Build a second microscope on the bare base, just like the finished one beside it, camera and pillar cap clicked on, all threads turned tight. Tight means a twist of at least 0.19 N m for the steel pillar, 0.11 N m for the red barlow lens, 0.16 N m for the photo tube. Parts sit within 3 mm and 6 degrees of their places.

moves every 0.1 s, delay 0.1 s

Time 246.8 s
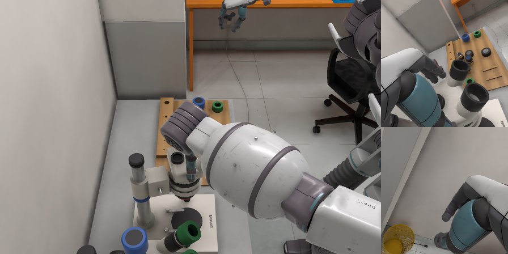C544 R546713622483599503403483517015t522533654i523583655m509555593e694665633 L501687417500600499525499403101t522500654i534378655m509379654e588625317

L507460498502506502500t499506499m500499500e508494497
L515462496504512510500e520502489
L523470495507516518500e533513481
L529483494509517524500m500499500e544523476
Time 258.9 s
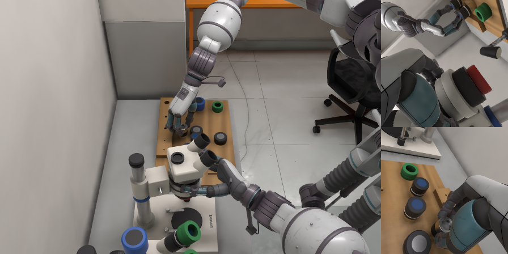C544 R498749504500600500429500429026t522535653i534581654m509580654e566652617 L503708417401490503497500400082t521492653i533391655m509390654e612659305

hold
hold
R500491500
R500480498e500486500
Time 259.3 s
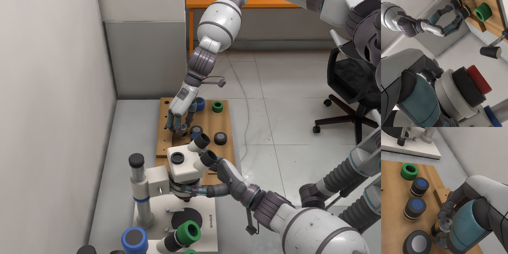C544 R498749504500600500429500429025t521535653i534581655m508580654e566651617 L503708417401490503497500400082t521492653i533391655m509390654e612659305

R499467492
R499458483
R498452472
R498450464e481475480
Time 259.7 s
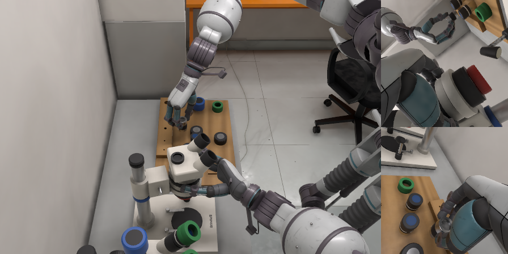C544 R497732498500600500429500429025t521535653i534581655m508580654e564643615 L503708417401489503497500400082t521492653i533391655m509390654e612659305

R498451458500500500500e478474476
R498453455e477476474
R499456454e476477470
R499457453e476475467
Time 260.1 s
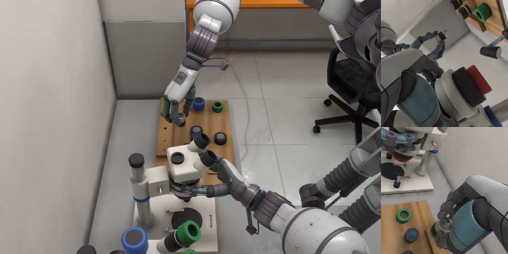C544 R496713480500600500429500429025t521535653i534581655m508580654e554633603 L503708417401489503497500400082t521492653i533391655m509390654e612658305

R499456452499500501500e478474466
R500458451e479476465
R501458451e480476462
R501459450e481475459
